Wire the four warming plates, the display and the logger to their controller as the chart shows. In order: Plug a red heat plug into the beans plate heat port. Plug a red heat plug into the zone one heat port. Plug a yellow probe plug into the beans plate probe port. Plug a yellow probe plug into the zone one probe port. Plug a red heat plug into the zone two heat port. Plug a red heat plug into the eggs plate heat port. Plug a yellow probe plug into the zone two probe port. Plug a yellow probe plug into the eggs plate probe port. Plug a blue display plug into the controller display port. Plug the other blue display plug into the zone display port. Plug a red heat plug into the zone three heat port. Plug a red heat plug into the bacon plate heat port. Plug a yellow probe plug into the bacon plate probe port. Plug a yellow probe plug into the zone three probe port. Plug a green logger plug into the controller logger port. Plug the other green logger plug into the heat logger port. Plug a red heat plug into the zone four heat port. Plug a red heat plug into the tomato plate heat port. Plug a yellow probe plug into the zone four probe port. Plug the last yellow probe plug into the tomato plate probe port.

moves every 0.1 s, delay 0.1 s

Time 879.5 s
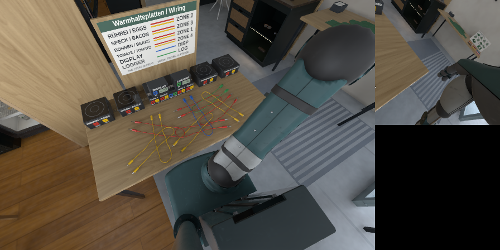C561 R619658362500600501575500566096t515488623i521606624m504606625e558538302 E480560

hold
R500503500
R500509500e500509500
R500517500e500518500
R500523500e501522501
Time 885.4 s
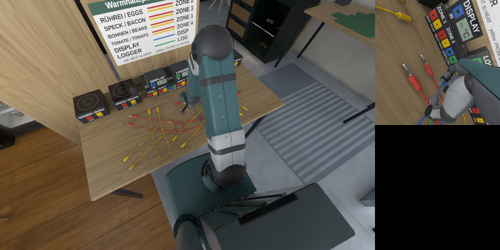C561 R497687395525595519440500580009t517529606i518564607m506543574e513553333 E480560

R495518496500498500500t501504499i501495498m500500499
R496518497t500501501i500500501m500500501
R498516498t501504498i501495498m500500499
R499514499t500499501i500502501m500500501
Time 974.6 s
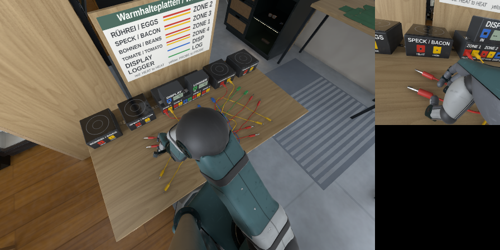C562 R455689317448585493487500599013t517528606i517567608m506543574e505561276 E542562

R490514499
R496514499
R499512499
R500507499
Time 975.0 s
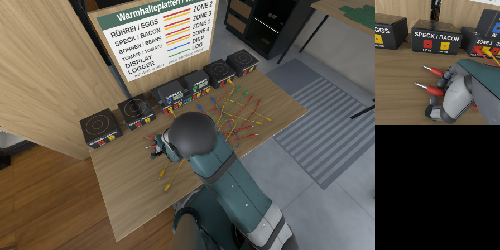C562 R451695316448585492485500599013t517528606i517567608m506543574e500566277 E542562

R501504499500500500500
Rt500504500i500495500
hold
Rt500504501
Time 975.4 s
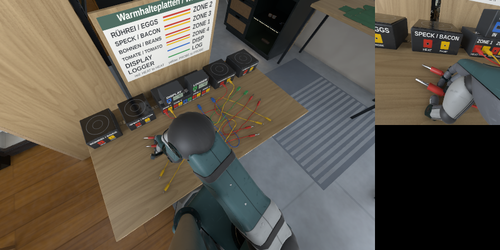C562 R450696317447585492485500599009t518530606i518564607m506543574e500567278 E542562

Ri500496501
Rt499502501i500496501
Rt499498500i500496500
Rt499497500i500495500
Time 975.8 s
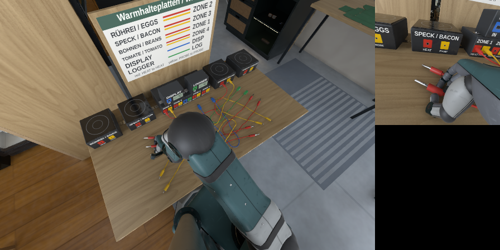C562 R450696317447585492485500599005t518532606i518560608m506543574e500567278 E542562

hold
Rt499502499i500498499
Rt500510497i501493496m500500498
Rt501516493i503488492m500500497
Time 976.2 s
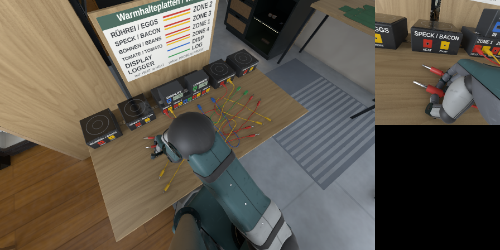C562 R450696317447585492485500599003t518532605i519557606m506543573e500567278 E542562

Rt501517492i503487492m500500497
Rt501517492i503485492m500500497
Rm500500497
Rm500500497
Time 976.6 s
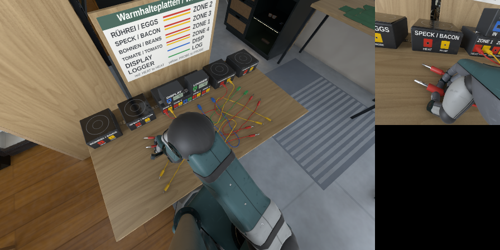C562 R451696317447585492485500599001t519534605i519557606m507543570e500568278 E542562

Rm500500497
hold
Rm500500497
hold
R500497500
R500489500m500501498
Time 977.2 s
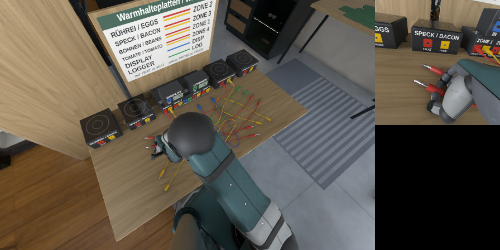C562 R451696317447585492485500599000t519534605i519556606m507543565e500568278 E542562

R502480502499501500500t502514492i503486492
R505475505497504501500t501510494i502489494m500501498
R511472511494508501500t501506497i502493497m500501498
R518469519490513501500i501493497m500501499
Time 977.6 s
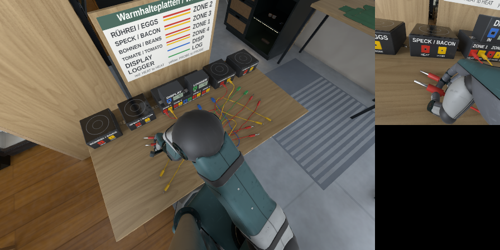C562 R452687318447584491489503599001t518534606i519557607m507545563e506558274 E542562

R524468526487518502500
R530470531486522503500t500508496i501491495
R533478535485525503500t501510494i503489493m500500501
R536489537483527503500t501512493i503487492
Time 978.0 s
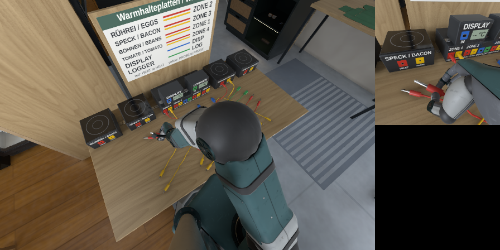C562 R463673330440580492518523596002t518534606i519557608m507545562e518549272 E542562

R538496539483528504500t501514492i501486491
R539500540484529504500t503515492i499485491
R539502539484529503500t503516491i503484490
R537504538485528503500
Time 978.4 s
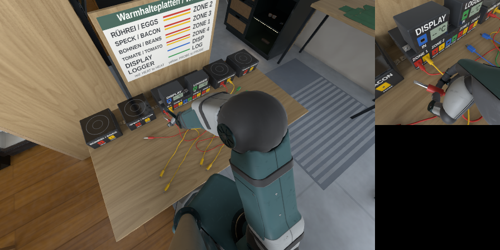C562 R476672344434575498549545575001t517535605i519557607m507545563e523549276 E542562

R531509535488523502500
R520517527492516501500
R510523520496509501500
R502527516499504500500
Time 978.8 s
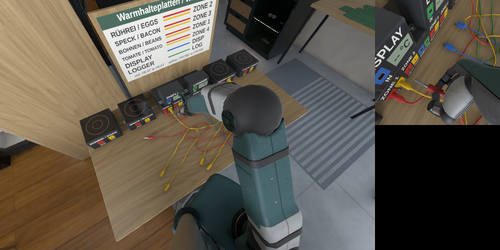C562 R488676359432573507568558545001t518535605i519557607m507545563e526556284 E542562

R499525512500502500500
R498521508t502514492i503486491
R499514504500500500500t502513493i503487492
R500506502t501509496i502490495m500500499
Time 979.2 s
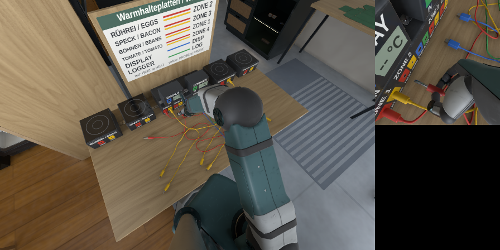C562 R488687364432573509569559541002t518535605i519557607m507545563e524566292 E542562

Rt501506497i501493496
hold
hold
R498499503498500499500
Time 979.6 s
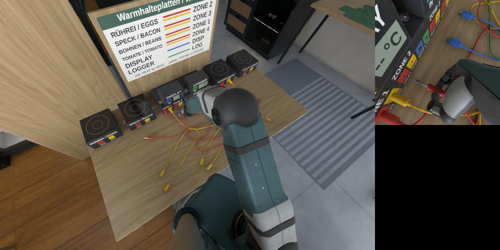C562 R488688365432573509569559541002t518534606i518557607m507545562e524566292 E542562

R496499507496499498500
R495500509496499498500
R495500509496500498500
R495499508
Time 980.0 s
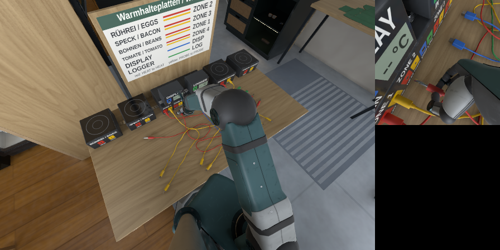C562 R486688367434575505570560539002t518534606i518557607m507545562e524568294 E542562

R496499506
R497499505500500500500m500500501
R497500505
hold
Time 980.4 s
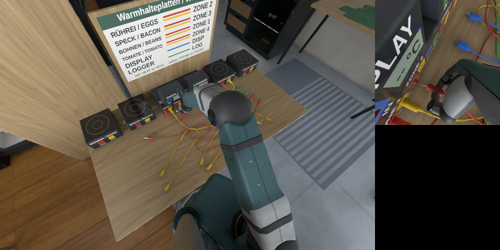C562 R484688370434575503571560537002t518534606i518557607m507545562e523571295 E542562

R500500501
hold
hold
R498500504501501501500
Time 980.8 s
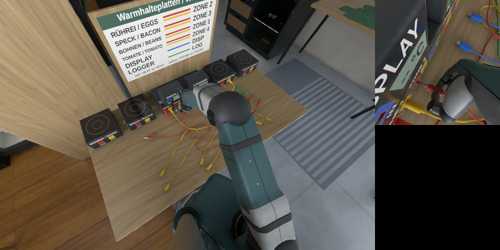C562 R484688371434575503571560537002t518534606i518557607m507545563e523572295 E542562

R495500507501502501500
R495500507
R496499506t501507497i502491496
R496499506t502509496i502490495
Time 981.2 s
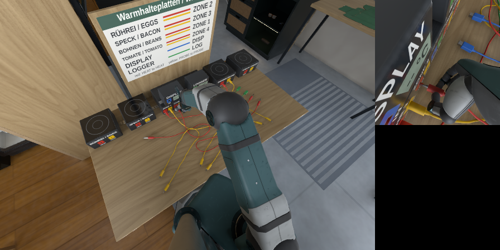C562 R482688373434575505571560537002t518534606i518557607m507545563e522573296 E542562

R496499506t502511494i502488493
R496499506t502513493i502487492
R495498508t503514492i502485491
R494498509t503516492i501484490
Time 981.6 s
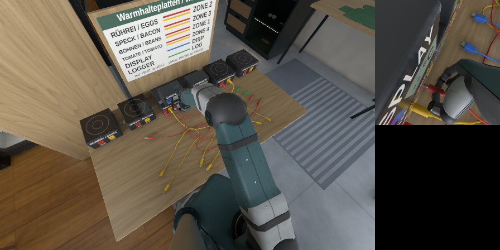C562 R481688375434575504571561536001t517535605i522557607m507545563e521575297 E542562

R494497510t504515492
R493498510t505515492
R494498509
hold
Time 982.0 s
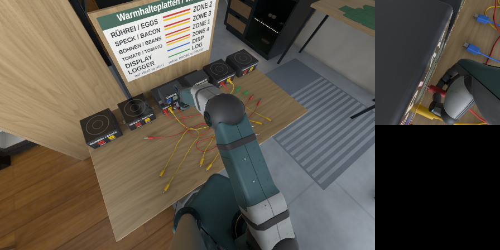C562 R480688377434575505571561536001t515535605i519557607m507545563e521576297 E542562

hold
hold
R498499502
R499499501t504512494i502488493
R499499501t501504498i501495498
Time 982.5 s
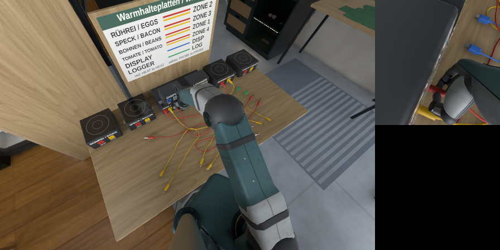C562 R480688377434575505571561536001t516535605i519557607m507545563e521577297 E542562

R499499501t499499500i498501500
Rt498497500i495502499
Rt499495500i498504499
Rt501492501i499507500m500499505
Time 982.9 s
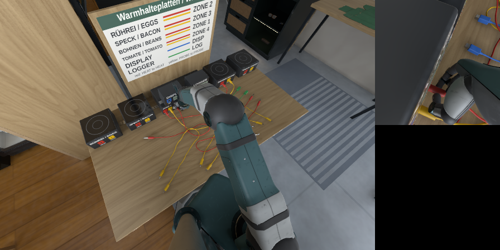C562 R480688377434575505571561537006t515532605i518560607m507545563e521576297 E542562

R500500500500500500500t502495501i499508500m500498507
Rt502498501i499504501m500498507
Rm500500506
Rm500500505
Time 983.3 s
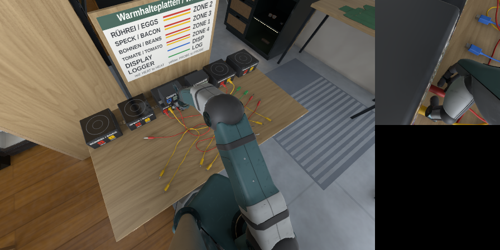C562 R480688377434575505571561537013t517527606i517567608m507543570e521577297 E542562

Ri500499500m500500503
Rm499501503
Rm499501503
R500499500m499501504
R505494499500501500500
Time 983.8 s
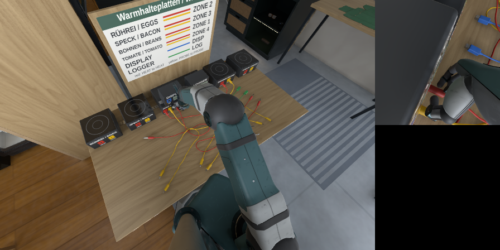C562 R480688377434575505571561537012t517528606i517566608m506543574e521576297 E542562

R510488498500502500500t500499500i500501500
R514482496500502500500m501500500
R515477494m501500499
R516470489501498499500
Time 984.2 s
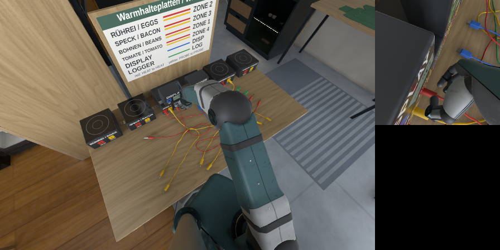C562 R485680376434575507572560535014t517527606i517567608m506544576e524569294 E542562

R518467485503493498500m500500499
R521475488507484496500
R523486494510475493500
R523492497511471490500
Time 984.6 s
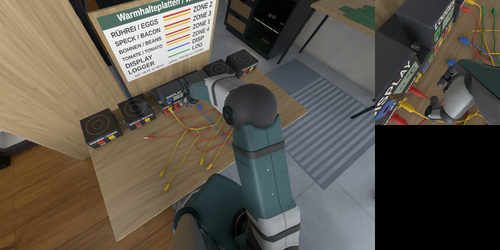C562 R495670371438578500565551556014t517527606i517567608m506544575e530557288 E542562

R522493497512470489500
R521493496512471488500
R521493496512472487500
R521493497512472486500
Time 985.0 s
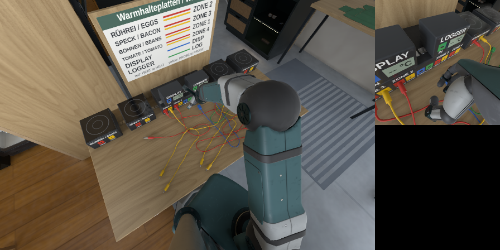C562 R504668369453588491543531585014t517527606i517567608m506544575e534554285 E542562

R521493496512473485500
R519493495512474485500
R518494496511477485500
R514495497508482488500
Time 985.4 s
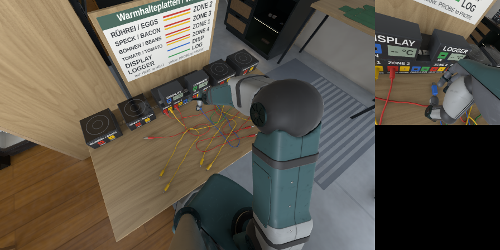C562 R513665367478597495510507599014t517527606i517567608m506544575e538549281 E542562

R509497498506488491500
R505499499503494495500
hold
R500500500500500500500
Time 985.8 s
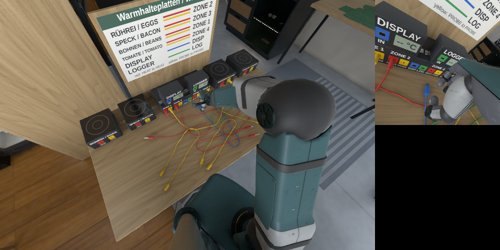C562 R517664367490599499494500600014t517527606i517567608m506544575e539547280 E542562

hold
B499500499
B492500495
B478500487
B463501479
